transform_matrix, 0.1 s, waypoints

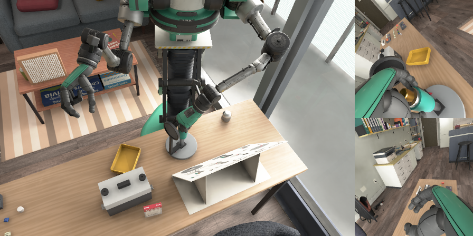R 622 -348 495, 69 30 -66, 41 -91 1, 27, tips 15 26 125, 24 67 126, 7 68 126, -10 40 66, -21 39 59. L 461 -23 161, -1 0 -100, -38 92 0, 53, tips 16 -13 124, 24 -81 125, 6 -81 126, -10 -41 60, -22 -40 55. Base. Camera 1107 -125 1109, -59 7 -80, 5 100 4
right matrix: 0.597 0.407 0.692 0.622 0.271 -0.914 0.303 -0.348 0.755 0.007 -0.655 0.495; gripper: 0.027; thumb: 0.015 0.026 0.125; index: 0.024 0.067 0.126; middle: 0.007 0.068 0.126; ring: -0.010 0.040 0.066; little: -0.021 0.039 0.059
left matrix: -0.924 -0.382 -0.006 0.461 -0.382 0.924 0.003 -0.023 0.004 0.005 -1.000 0.161; gripper: 0.053; thumb: 0.016 -0.013 0.124; index: 0.024 -0.081 0.125; middle: 0.006 -0.081 0.126; ring: -0.010 -0.041 0.060; little: -0.022 -0.040 0.055
base: 0.000 0.000 0.000

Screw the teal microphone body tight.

right matrix: 0.596 0.409 0.691 0.622 0.273 -0.912 0.305 -0.348 0.755 0.006 -0.656 0.495; gripper: 0.028; thumb: 0.015 0.026 0.124; middle: 0.007 0.069 0.125
left matrix: -0.591 -0.807 -0.008 0.461 -0.807 0.591 0.002 -0.022 0.003 0.008 -1.000 0.161; gripper: 0.054; thumb: 0.015 -0.013 0.124; middle: 0.006 -0.082 0.126; ring: -0.010 -0.040 0.064; little: -0.021 -0.039 0.059
base: 0.000 0.000 0.001
